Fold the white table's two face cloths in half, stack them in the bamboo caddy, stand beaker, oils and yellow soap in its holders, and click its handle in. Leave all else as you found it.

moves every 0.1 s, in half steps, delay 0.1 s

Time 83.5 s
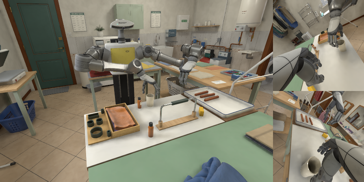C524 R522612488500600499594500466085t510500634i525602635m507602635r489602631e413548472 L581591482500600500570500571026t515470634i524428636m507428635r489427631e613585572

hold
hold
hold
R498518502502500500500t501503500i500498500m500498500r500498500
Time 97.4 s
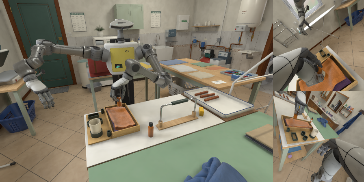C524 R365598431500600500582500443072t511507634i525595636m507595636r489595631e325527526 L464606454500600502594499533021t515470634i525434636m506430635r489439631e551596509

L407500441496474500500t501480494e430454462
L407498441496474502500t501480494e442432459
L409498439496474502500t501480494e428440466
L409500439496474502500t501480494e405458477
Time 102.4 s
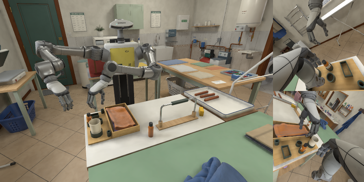C524 R398599424500600500579500438055t513515634i525586636m506587635r489587631e333529512 L441603434500600500575500566042t514479634i525420636m506421635r489419631e533574496

R615504480498506500500 L610500544
R615504482498506500500 L612500544502498498500
R615502480498506500500e568512436 L612500544502498498500
R615504482e572514438 L612502544502498500500
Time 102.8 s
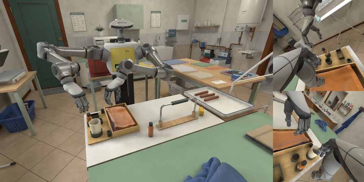C524 R422601420500600500576500435055t513515634i525586636m506587635r489587631e344531499 L463603442499600500574501567042t514479634i525420636m506421635r489419631e555578502

R615502482498504500500e575518440 L612502542502498500500
R615504482498506500500e581518442 L612500542500498498500
R613504480498508498500e585518447 L612500544502498498500
R613504480e593516449 L612500544502496500500
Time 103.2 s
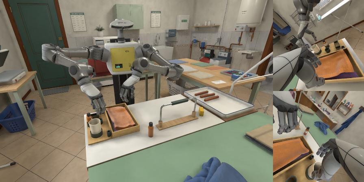C524 R446602415499600500574500432055t513515634i525586636m506587635r489587631e359533487 L486603450499600499573501568042t514479634i525420636m506421635r489419631e575580513

R613502480500506500500 L612500542
R615502480498506500500 L612502542
R615502480498506500500 L612504542500498498500
R613504482498506500500 L608512542
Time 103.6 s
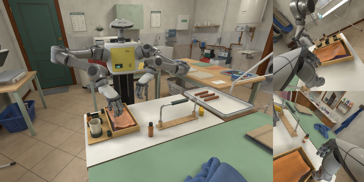C524 R470603411500600501571501429055t513515634i525586636m506587635r489587631e379536477 L509603459499600499572501570042t514479634i525420636m506421635r489419631e593579529

R613504482498506500500e618518477 L600528540502496498500
R611504480498506500500e621514485 L572558530
R611504478498506498500 L541580518
R607510480498506498500 L516576507500500500500
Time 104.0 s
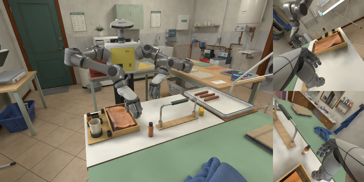C524 R494604406499600500568501426055t513515634i525586636m506587635r489587631e402539472 L529609466500600500570500571042t514479634i525420636m506421635r489419631e605579546

R595518481498506500500 L502558502
R563528490 L498532502
R528534496
R504524498
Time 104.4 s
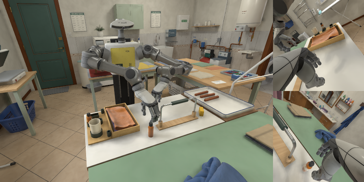C524 R514608403499600501565501424055t513515634i525586636m506587635r489587631e425545473 L531622467499600500570501571042t514479634i525420636m506421635r489419631e605585551

R494510500
hold
hold
hold
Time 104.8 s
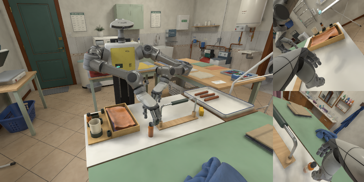C524 R515611402500600500565500424055t513515634i525586636m506587635r489587631e426547473 L531622467500600500570500571042t514479634i525420636m506421635r489419631e605585551

hold
L496498502
R496496504 L494498502
R496496504
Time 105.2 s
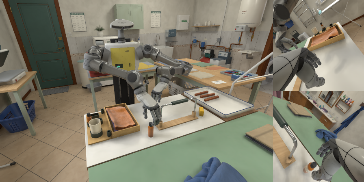C524 R515611402500600500565500424055t513515634i525586636m506587635r489587631e426547473 L531622467500600500570500571042t514479634i525420636m506421635r489419631e605585551

hold
hold
R498516502500500498500t500502500i500498500m500499500r500498500
R498534502t501505500i500495500m500495500r500495500
R498548502r500495500e518526503
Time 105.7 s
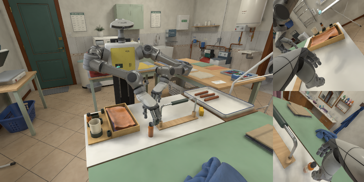C524 R515612402500600500565500424055t513515634i525586636m506587635r489587631e426548473 L531622467500600500570501571042t514479634i525420636m506421635r489419631e605585550

R498548502t501504500i500495500m500495500r500495500e520528503
R498542502t501504500i500495500m500496500r500495500
R498536504i500495500m500496500r500495500
R498520504t501503500i500494500m500496500r500495500
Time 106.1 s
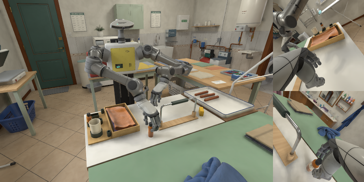C524 R515622402500600500565500424043t514520634i524579636m506581635r489580631e428554474 L531622467500600500570500571042t514479634i525420636m506421635r489419631e605586550

R496506504t501503500i500494500m500496500r500495500
Rt501503500i500494500m500496500r500495500
Rt501504500i500494499m500496500r500495500
Ri500494499m500496500r500495500
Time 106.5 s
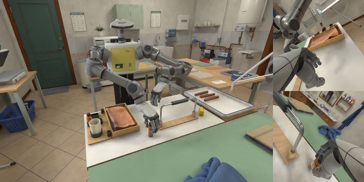C524 R515625402500600500565500424033t514524634i524572636m506576635r489574631e428555474 L531622467500600500570501571042t514479634i525420636m506421635r489419631e605586550

Rt501504500i500495500m500496500r500495500
Rm500496500r500495500
Rt500499500i500502500m500496500r500495500
Rm500496500r500495500
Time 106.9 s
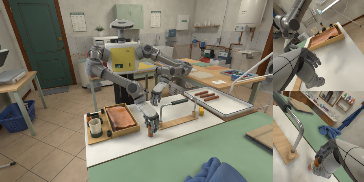C524 R515625402500600500565500424026t515527634i525567636m506571635r489568631e428555474 L531622467500600500570500571042t514479634i525420636m506421635r489419631e605586550

Rm500496500r500495500
R498496502t500502500i500499500m500501500r500499500
R498492502t501509498i500495499m500499499
R498470504t501513498i499493499
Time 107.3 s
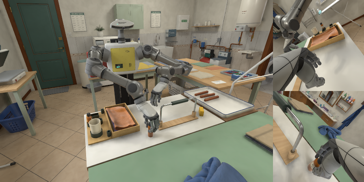C524 R515625402500600500565500424027t514525634i525569635m506568635r489562631e428555474 L531622467500600500570500571042t514479634i525420636m506421635r489419631e605586550

R494446506t501509498i500496499
R479420509t500509498i499495498m500497499
R461412516t500511498i499493498m500495499e452444491 Le496502496
R432430526500494500500t501513497i499492497m500495498e418448491
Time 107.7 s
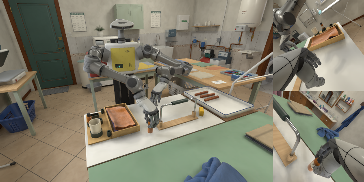C524 R514616403500600500565500424023t515529634i525568635m506569635r489563631e425550473 L531622467500600500570501571042t514479634i525420636m506421635r489419631e605586550

R406460537502486500500t501515496i499491497m500495498e390464496
R391486542502484500500t501517496i499490497m500494498e382478501
R387496542502484500500t501518495m500494498
R389500542502486500500t501519495i498488497m500493498r500499500
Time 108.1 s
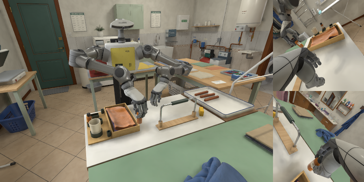C524 R497606409500600499570499429022t515529634i525567635m506568635r489564631e403541472 L530622467500600500570501571042t514479634i525420636m506421635r489419631e605586550

R389498542502486500500t501518495m500492497
R389500544502486500500t501518495
R389500544502486500500t501519495r500499500
R389502544502486500500t501519495e406484541
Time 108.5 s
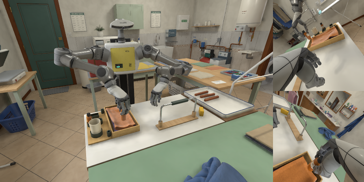C524 R475606417501600499577499436022t515529634i525567636m507568635r489563631e379539477 L531622467500600500570501571042t514479634i525420636m506421635r489419631e605586551

R389500542502484500500t501519495e415478543
R389502542502484502500t501519495
R393504542502486502500t501519495
R408510537502488500500t501519495i499488496
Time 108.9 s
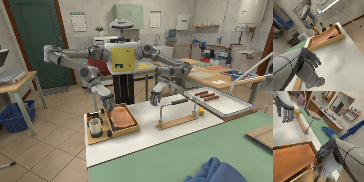C524 R452606426501600499583499445022t515529634i525567636m507568635r489562631e359535487 L530622467500600500570500571042t514479634i525420636m506421635r489419631e605586550

R426516530502490500500t501519495
R453530519t501519495
R479538509t501519494
R496528504t501519494
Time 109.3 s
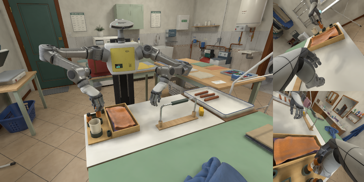C524 R437610432501600499587499450022t515529634i525567635m507568635r489562631e347535496 L530622467500600500570500571042t514479634i525420636m506421635r489419631e605586550

Rt501519494
Rt501519495
Rt501519495
Rt501519495
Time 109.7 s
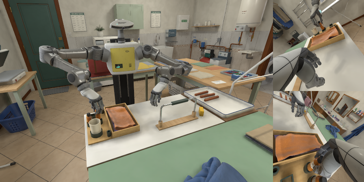C524 R436613432500600500587500450022t515529634i525567636m507568635r489562631e347537495 L530622467500600500570500571042t514479634i525420636m506421635r489419631e605586550

Rt501519495
Rt501519495
R502498502t501519495
Rt501519495
R502498502t501519495
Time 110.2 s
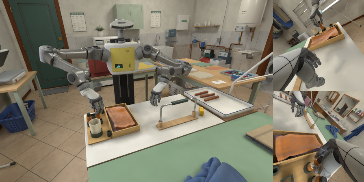C524 R437613432500600500587500450022t515529634i525567635m507568635r489562631e347537495 L530622467500600500570500571042t514479634i525420636m506421635r489419631e605586550

Rt501519495
Rt501519495
R500500502500500498500t501519495
R500504500500500494500t501519495
R500508500498500492500t501519495
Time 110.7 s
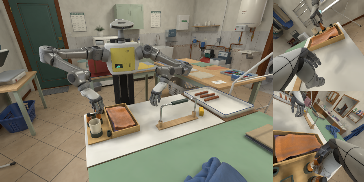C524 R437614432501600500587499450022t515529634i525567635m507568635r489562631e347537495 L530622467500600500570500571042t514479634i525420636m506421635r489419631e605586550

R500512502t501519495
R500518502t501519495
R500522502t501519495e511506491
R500526502t501519495e513510489
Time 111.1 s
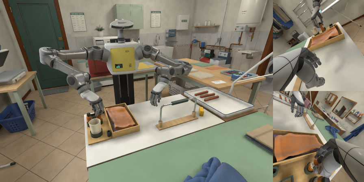C524 R437617431504600500587496450022t515529634i525567635m507568635r489562631e347539495 L530622467500600500570500571042t514479634i525420636m506421635r489419631e605586550

R500526502t501519495
R500522504500500500500t501519495
Rt501519495
R500500502t501519495
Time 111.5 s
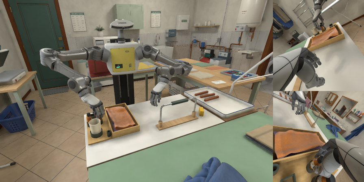C524 R437622431504600500587496450022t515529634i525567635m507568635r489562631e348541495 L530622467500600500570500571042t514479634i525420636m506421635r489419631e605586550

Rt501519495
Rt501519495
Rt500510498i499494498m500496499 L504488504t500502500i499498500m500498500r500498500
Rt500501500i500499500m500499500 L511472511t499504500i499497500m500496500r500496500
Rt500499500i500501500m500501500r500501500 L519466515500490500500
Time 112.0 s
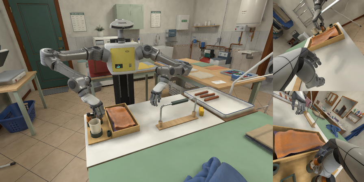C524 R437622431504600500587496450022t515529634i525567635m507568635r489562631e348541494 L531621467500600500570500571043t514479634i525420636m506420635r489419631e605585550

Ri500501500 L521478515500476500500t500502500r500498500
R500486502t500500499i500501500m500501500r500502500 L523490517500466500500
R500460502t500499500i500501500m500501500r500502500 L527496520500462500500
R500426502t499496500i500505500m500505500r500506500 L531498522500462500500
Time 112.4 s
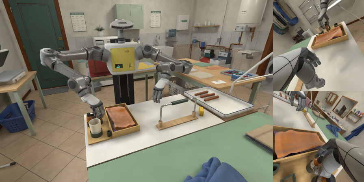C524 R437622431504600500587496450026t515527634i526569636m507570635r489563631e348541495 L535617470500600500559500580049t513482634i524417636m506417635r489416631e608584555

R498400504t499493500i499510500m500509500r500510500 L535498524500462500500
R480394503i499510500m500509500r500514500 L539498522500462500500
R452402501502502502500t500498500r500511500 L541500518500462500500
R422428500r500507500e468464540 L541500512500462498500
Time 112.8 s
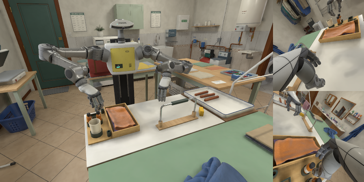C524 R435604432504600499587496450040t514521634i525578636m507578636r489573631e345532498 L542617474499600499535501594049t513482634i524417636m506417635r489416631e610585562

R400460500500504502500e459474550 L542498508500462498500
R386484500500504502500e457488552 L540500504500462498500
R382496501502504502500e461496550 L540500502500462500500
R382498499502504502500e465500546 L542500498502462500500
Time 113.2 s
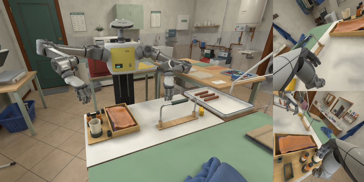C524 R416594431503600499586497448042t514522634i525580636m507580636r489580632e336527509 L551617476500600499508501600049t513482634i524417636m506417635r489416631e611586567

R384498499502504502500e470502542 L544498496502462498500
R382498499500504504500e474498541 L546498493500462498500
R382500501500504504500e478498537 L549498491500462498500
R386500500502504502500e482502531 L549500491500462500500
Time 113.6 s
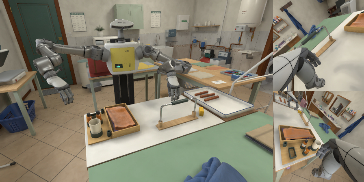C524 R392594431502600500584498446042t514522634i525580636m507580636r489580632e329526519 L560617475499600500480500598049t513482634i524417636m506417635r489416631e611588567

R390502500502504502500e487502523 L547498487500462500500
R408510501500504504500 L547500485500462498500
R440520501 L549498483500462498500
R470520500 L551500481500462498500
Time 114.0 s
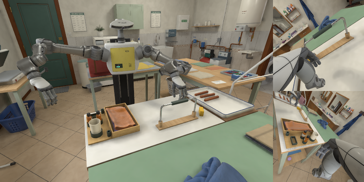C524 R369595431501600500583499444042t514522634i525580636m507580636r489580632e326526526 L570617471499600500454500589049t513482634i524417636m506417635r489416631e609589565

R492510502 L555498475500462500500
R500500502 L560498469500462500500
L562498465500462498500
L562500461500462498500
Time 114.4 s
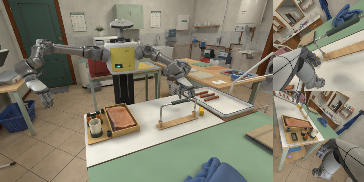C524 R365598431500600500582500443042t514522634i525580636m507580636r489580632e325527526 L582617466499600500431499573049t513482634i524417636m506417635r489416631e607590560

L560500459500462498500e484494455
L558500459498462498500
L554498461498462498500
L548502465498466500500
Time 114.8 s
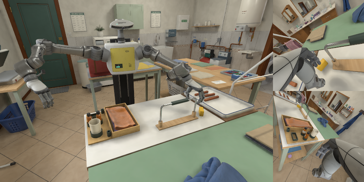C524 R365598431500600500582500443042t514522634i525580636m507580636r489580632e325527526 L594617457499600500414499551049t513482634i524417636m506417635r489416631e604589551

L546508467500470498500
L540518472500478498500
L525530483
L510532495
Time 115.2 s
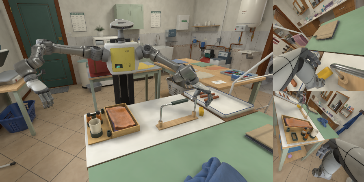C524 R365598431500600500582500443042t514522634i525580636m507580636r489580632e325527526 L604619450500600500405499531049t513482634i524417636m506417635r489416631e599589543

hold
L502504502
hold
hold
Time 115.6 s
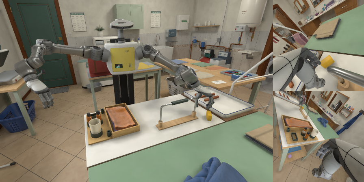C524 R365598431500600500582500443042t514522634i525580636m507580636r489580632e325527526 L605623449500600500405500530049t513482634i524417636m506417635r489416631e599591543

hold
hold
L502498502
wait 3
L502472504
L504446498
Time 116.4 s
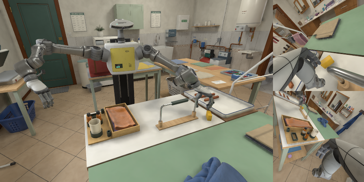C524 R365598431500600500582500443042t514522634i525580636m507580636r489580632e325527526 L605623449500600500405500530049t513482634i524417636m506417635r489416631e599591543

L516436473500498500500e496458464
L529448448
L534492438500496500500
L529540446
